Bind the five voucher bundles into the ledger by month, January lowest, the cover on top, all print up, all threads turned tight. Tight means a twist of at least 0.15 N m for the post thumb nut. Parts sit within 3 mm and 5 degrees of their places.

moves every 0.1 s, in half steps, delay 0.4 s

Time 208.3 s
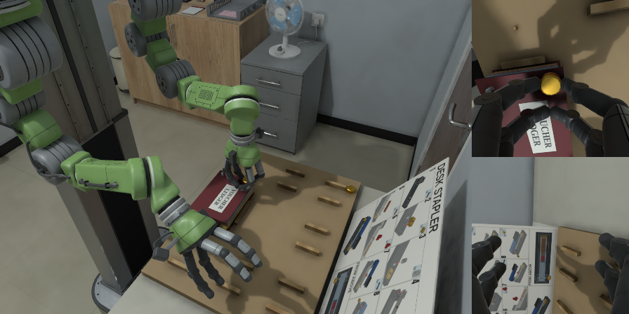C540 R495644339564557448444581520114t518435647i518565647m482565647r482435646e391627410 L502662423500600500571500430021t519518646i518482647m482493643r482507643e454612482

L503498519500620500500e497498508
L505498517500620500500e497500506
L510498516500620500500e500496502
L512498514500614500500t500493498i499511496e502500500
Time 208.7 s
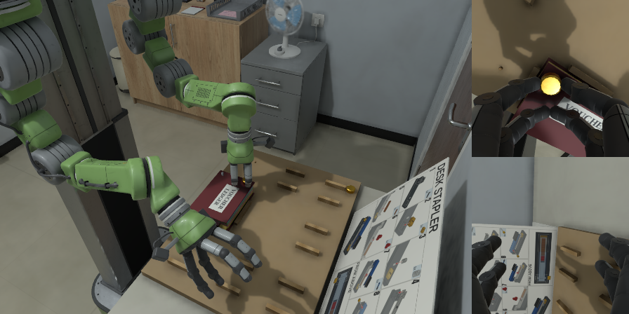C540 R495644339564557448444581520114t518435647i518565647m482565647r482435646e391627410 L501662426500600500495500400021t518518646i518482647m482493643r482507643e452613484

L509498508500574500500t500498499i500504499m500501500r500499500
L503498505500530500500t500501500i500499500m500499500r500501500
Li500498500m500498500r500502500
L498498502t500501500i500498500m500498500r500502500
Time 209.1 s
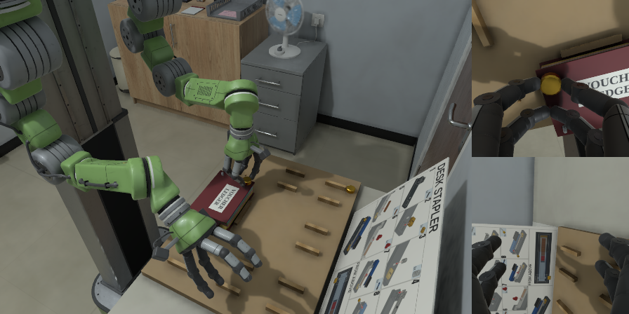C540 R495643339564557448444581520114t518435647i518565647m482565647r482435646e391627410 L502662429500600500422500438021t518518646i518482647m482493643r482507643e452613486

Lt500502500i500497500m500497500r500503500
Lt500505500i500495500m500492501r500508501
Li500496500m500488502r500512502
Lt500502500m500488503r500512503
hold
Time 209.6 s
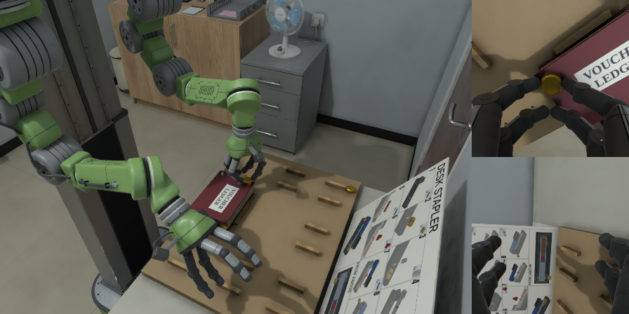C540 R495644339564557448444581520114t518435647i518565647m482565647r482435646e391627410 L503662430500600500410500457025t519521647i518480647m482492643r482508643e452613486

Lm500495502r500505502
Lm500497501r500503501
hold
hold
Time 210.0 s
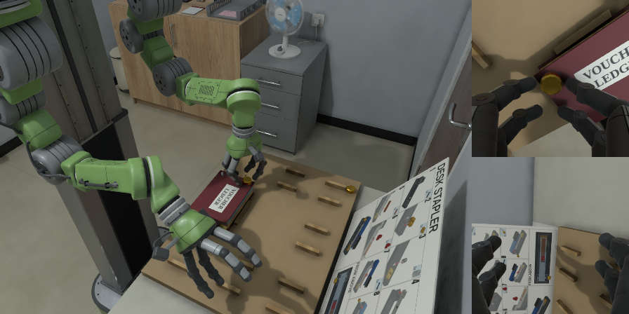C540 R495644339564557448444581520114t518435647i518565647m482565647r482435646e391627410 L503662430500600500410500457034t519525647i518476647m482481645r482519645e452613486

L492496497500452500500
L487494492500406500500
L486496488500382498500
L488498486500380498500
L492498485500378500500
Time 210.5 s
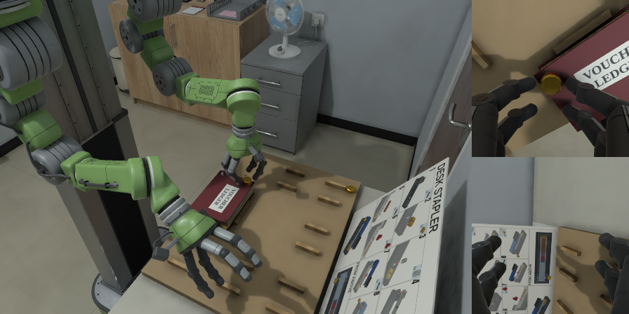C540 R495644339564557448444581520114t518435647i518565647m482565647r482435646e391627410 L503662430500600500411500455034t519525647i518475647m482476647r482524647e452613486

L497498483500378500500
L501498482500378500500
L505498483500380500500e513512482
L509500485500380500500e512502486
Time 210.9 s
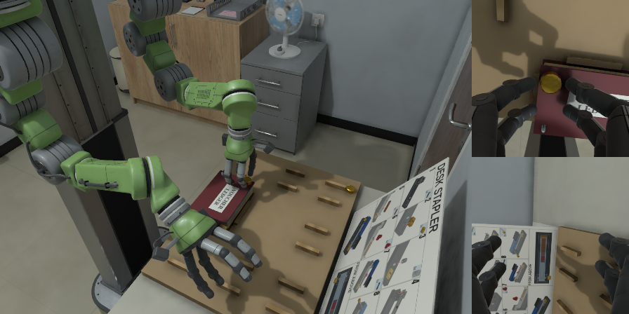C540 R495643339564557448444581520114t518435647i518565647m482565647r482435646e391627410 L501661427500600500472500404034t519525647i518475647m482476647r482524647e452617485

L510500489500380500500e510498489
L512498492500378498500e510500489
L515498494500378498500e512502490
Re500494500 L517500497500378498500e512502490
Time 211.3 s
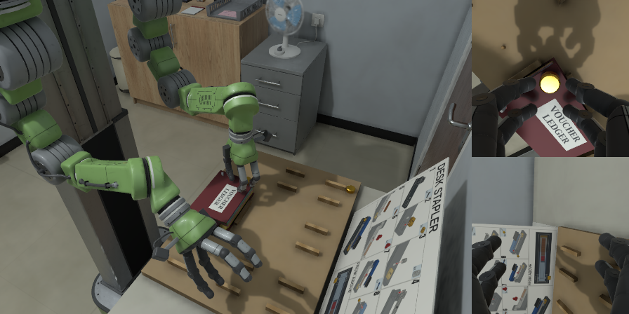C540 R495644339564557448444581520114t518435647i518565647m482565647r482435646e391627410 L501661423500600500554501416034t519525647i518475647m482476647r482524647e455620481

L518500501500378500500e511500494
L517500507500378500500e509500497
L514498511500380500500e506500501
L512498512500380498500e503502505
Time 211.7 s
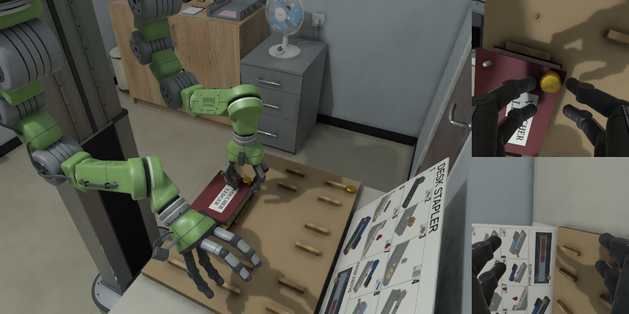C540 R495644339564557448444581520114t518435647i518565647m482565647r482435646e391628410 L504661421500600501599500485034t519525647i518475647m482476647r482524647e457620478

L510498514500380498500e501502506
L507500517500378498500e499502508
L503498519500378500500e496500512
L499500520500378500500e494502511
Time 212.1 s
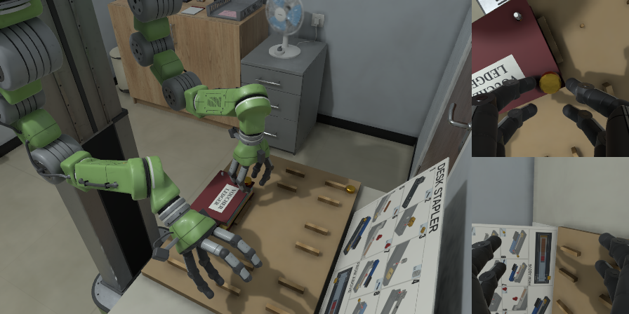C540 R495644339564557448444581520114t518435647i518565647m482565647r482435646e391627410 L508661423499600501576500565034t519525647i518475647m482476647r482524647e459620477

L495500519500378500500e492502513
L493500517500380498500e490502513
L489498516500380498500e488500514
L486500514500378498500e488502512
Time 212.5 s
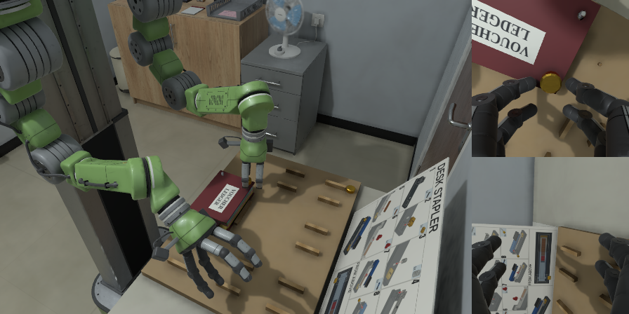C540 R495643339564557448444581520114t518435647i518565647m482565647r482435646e391627410 L509661426500600501500499600034t519525647i518475647m482476647r482524647e459620479

L482502511500378500500e488508512
L481504507500378500500
L483504505500388500500t500497500i500503500m500503500r500497500
L488502502500428500500t500494500i500506500m500505500r500495500
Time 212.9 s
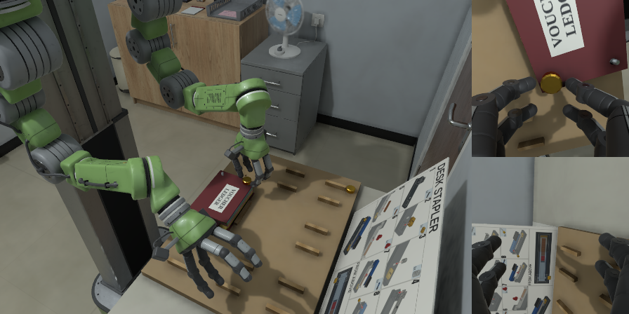C540 R495643339564557448444581520114t518435647i518565647m482565647r482435646e391627410 L508661429500600501425500566034t519525647i518475647m482476647r482524647e457621481

L494500501500470500500m500505500r500495500
Lt500494500i500506500m500505500r500495500
Lt500497499i500503499m500503499r500497499
Lt500494498i500508497m500507498r500493498
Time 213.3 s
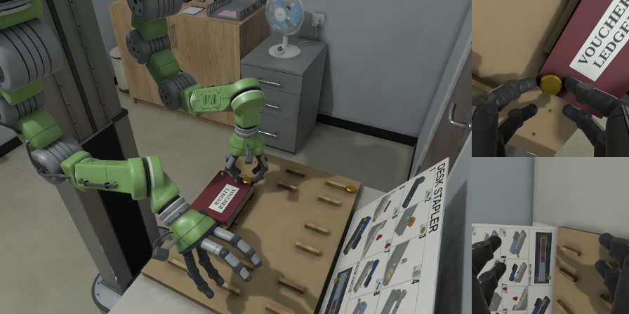C540 R495643339564557448444581520114t518435647i518565647m482565647r482435646e391627410 L505662430500600501400500492031t519523647i518476647m482477647r482523647e455624483

Lt500491496i500513495m500511496r500489496
Li500513495m500511496r500489496
L500498500500508500500t500489496i500515495m500509497r500491497
L506498501500548500500
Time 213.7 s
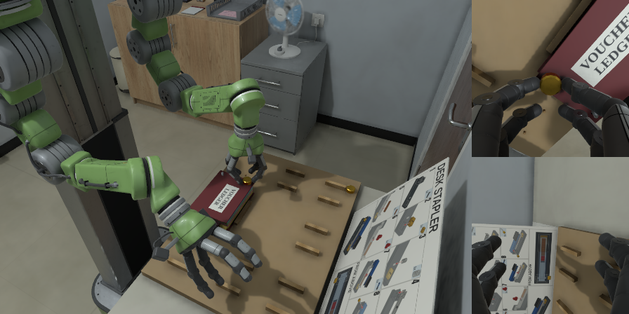C540 R495644339564557448444581520114t518435647i518565647m482565647r482435646e391627410 L504662430500600501401500486023t519519647i518480647m482483646r482518646e455625483

L512498500498590500500m500502499r500498499
L517498497498614500500i500514495
L515496492498620500500
L514496490500620500500
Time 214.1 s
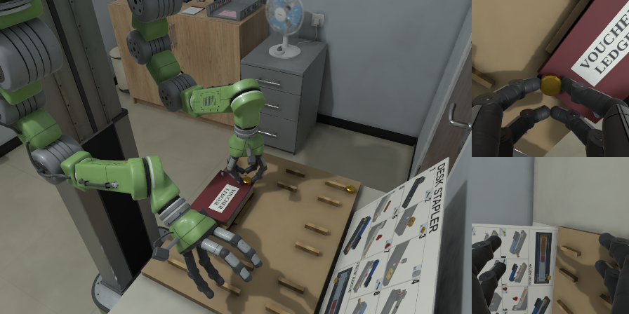C540 R495644339564557448444581520114t518435647i518565647m482565647r482435646e391627410 L504662430499600501400500491021t519518646i518482646m482493643r482507643e455625483

Re500502500 L510496487500620500500e507472493
Re500504500 L507498485500622500500e505470493
L505498485498620500500
L501498484498620500500
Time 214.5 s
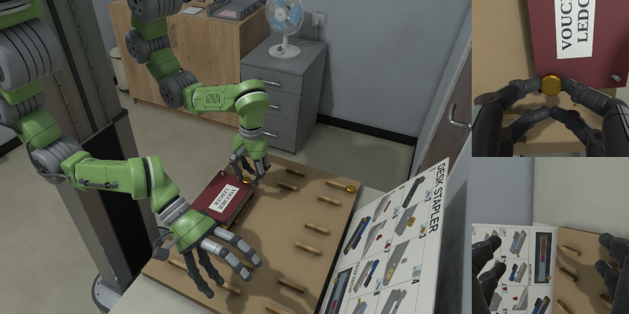C540 R495643339564557448444581520114t518435647i518565647m482565647r482435646e391627410 L508662429500600500423499564021t519519647i518482646m482493642r482507642e456621482

L497496483500620500500
L492496485500620500500
L490496486500620502500
L486498488500620502500
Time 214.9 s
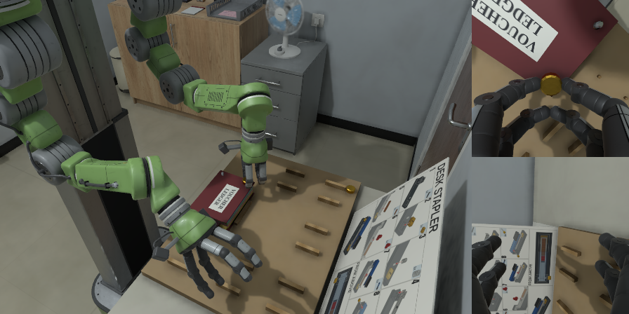C540 R495643339564557448444581520114t518435647i518565647m482565647r482435646e391628410 L509662426500600500498500600020t519518647i518482646m482493642r482507642e457616480

L483498491500620500500
L481496495500620500500e493498503
Re500496500 L482496497500620500500e493508503
L482498501500620502500e493508507
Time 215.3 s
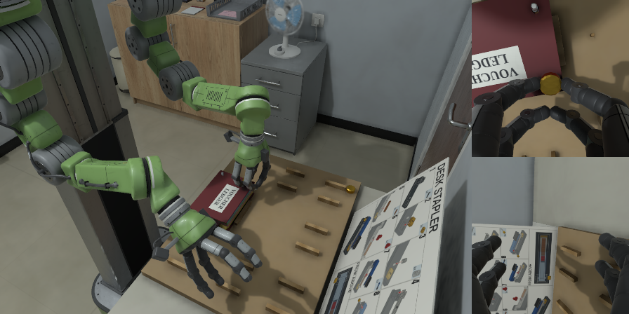C540 R495644339564557448444581520114t518435647i518565647m482565647r482435646e391628410 L508662423500600501574500568021t519518647i518482647m482493642r482507642e457613479

L481496505500620502500e490502509
L482498509500620500500e490504511
L484498512500620500500e490504513
L487498516500620500500e490500513
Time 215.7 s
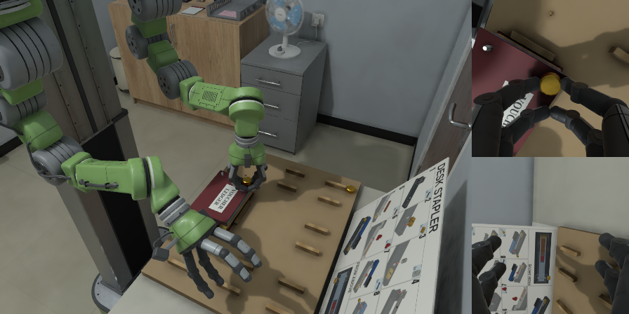C540 R495644339564557448444581520114t518435647i518565647m482565647r482435646e391628410 L505662421500600501599500490021t519518647i518481647m482493642r482507642e456612480

L491496517500620500500e492502513
L495496519500622500500e492502511
L499498520500620500500e492500511
L503498519500620500500e495500507
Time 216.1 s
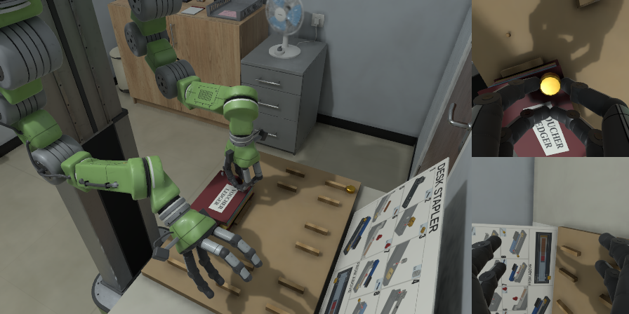C540 R495644339564557448444581520114t518435647i518565647m482565647r482435646e391627410 L501662423500600500559500419021t519518646i518481647m482493642r482507642e454613482

L505496517500620500500e497500506
L510496516500622500500e499498504
L510496514500612500500t500493498i500511496e500494502
L507498509500574500500t500497499i500504499m500501500r500499500
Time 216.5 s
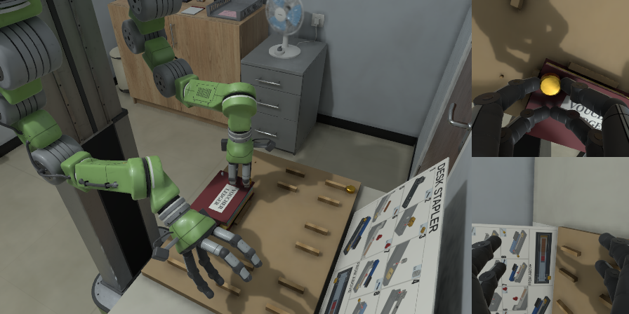C540 R495643339564557448444581520114t518435647i518565647m482565647r482435646e391627410 L501662427500600500478500402021t519518647i518481647m482493642r482507642e452613485

Lt500500499i500499500m500499500r500501500
L500498502500506498500t500501500i500499500m500498500r500502500
Lt500501500i500498500m500498500r500502500
Lt500502500i500498500m500497500r500503500
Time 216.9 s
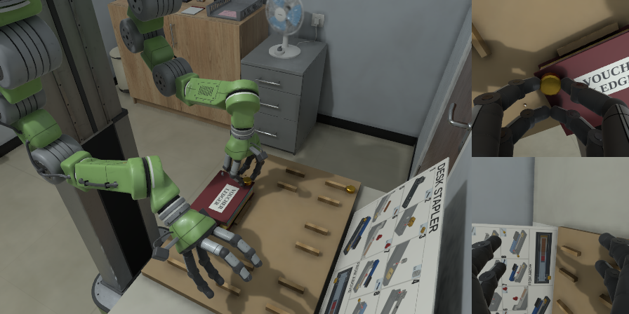C540 R495643339564557448444581520114t518435647i518565647m482565647r482435646e391627410 L503662430500600500415500448021t519518647i518481647m482493642r482507642e452613486

Lt500505499i500495499m500491501r500509501
Li500496500m500488503r500511503
Lt500503500m500489503r500511503
Li500499500m500492502r500508502
